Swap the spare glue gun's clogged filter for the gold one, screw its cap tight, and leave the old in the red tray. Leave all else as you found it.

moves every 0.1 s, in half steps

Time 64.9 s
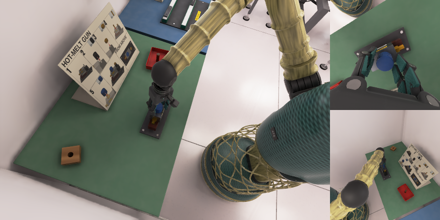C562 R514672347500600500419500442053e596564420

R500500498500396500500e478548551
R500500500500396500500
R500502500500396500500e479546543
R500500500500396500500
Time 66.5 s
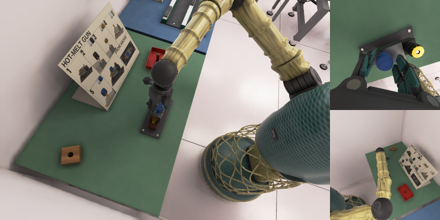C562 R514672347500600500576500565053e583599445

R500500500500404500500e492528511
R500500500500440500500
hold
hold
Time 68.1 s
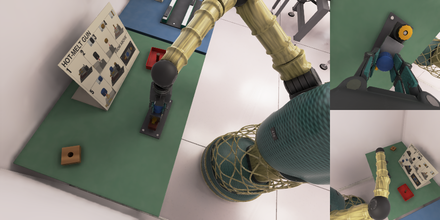C562 R514672347500600500599500483038e585593442

R500500500500604500500e511468484
R500500500500606498500
R500500500500606498500e511462476
R500500500502604498500e511464476
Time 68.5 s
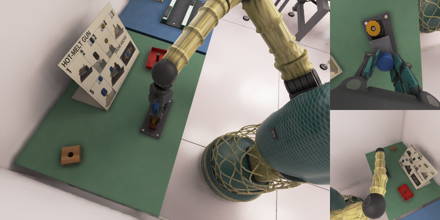C562 R514672347500600500556500417038e588586438

R500500500500604498500
R500500500500604498500e514458470
R500500500500604500500e515460468
R500500500500606500500e517458465
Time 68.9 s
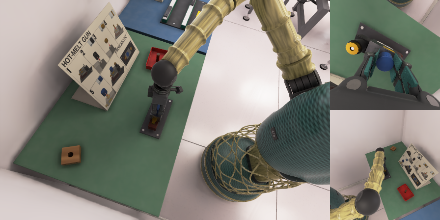C562 R514672347500600500479500402038e591577432

R500500500500606498500e516458460
R500500500500604498500e516458458
R500500500502604500500e519456455
R500500500502604500500
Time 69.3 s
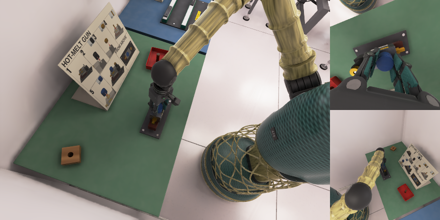C562 R514672347500600499415500447038e595567423

R500500500502604498500e522454441
R500500500502604498500
R500500500502604498500e522458433
R500500500502606498500
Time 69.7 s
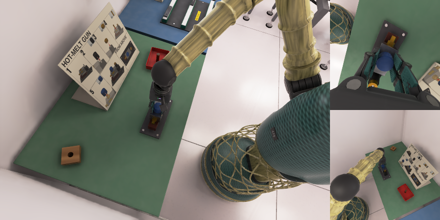C562 R514672347500600499403500525038e600558410

R500500500502598498500e520466431
R500500500502560498500
hold
R500500500500502500500
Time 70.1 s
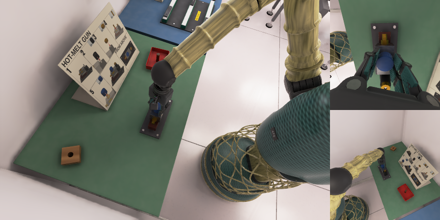C562 R514672347500600500419500558038e603553401

hold
R500500500500500500515
hold
hold
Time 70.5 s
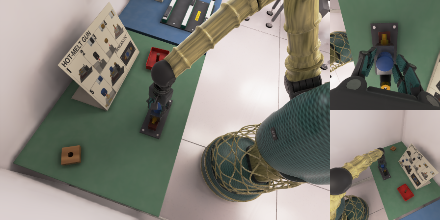C562 R514672347500600500419500558053e603553401

hold
R500498500500492500500
R500498500500456500500
R500500498500418500500e480530557
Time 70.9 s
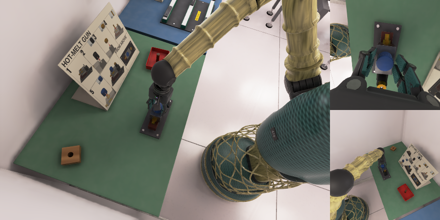C562 R514672347500600500411500546053e602554403

R500502500500400500500
R500502502500396500500e476542569
R502500498500396500500
R500498498500398500500e478544559
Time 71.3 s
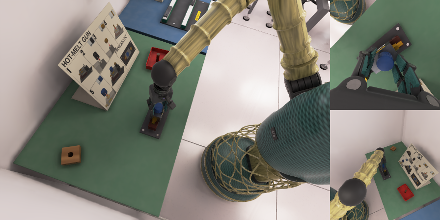C562 R514672347500600500405500469053e597563417

R500500500500398500500
R500502502500398500500e482546551
R500500500500398500500
R500500500500398500500e482544541
